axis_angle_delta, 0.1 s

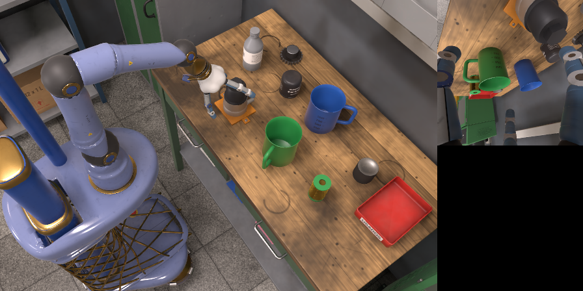R 479 -90 1112, 45 -25 -86, 89 14 43, 142, tips 0 -82 147, 71 41 147, -71 41 147. Base. Camera -26 -701 2178, 30 40 -87, 79 -61 0

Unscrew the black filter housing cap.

position: 2.3 3.2 1.0; rotation: 0.66 -0.43 -0.61 25.4; thumb: 0.0 0.0 0.0; index: 0.0 0.0 0.0; middle: 0.0 0.0 0.0
